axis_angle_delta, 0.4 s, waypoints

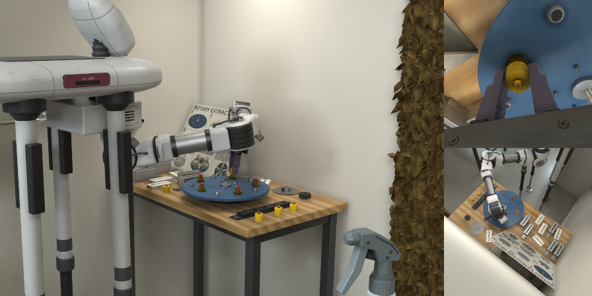R 743 7 80, -12 6 -99, -40 -92 -1, 26. Base. Camera -824 -1472 595, 70 69 -20, 70 -71 1

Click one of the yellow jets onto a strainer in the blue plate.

position: -0.1 0.1 -0.5; rotation: -0.44 -0.90 -0.01 7.0; gripper: 0.0
base: 0.0 0.0 0.0
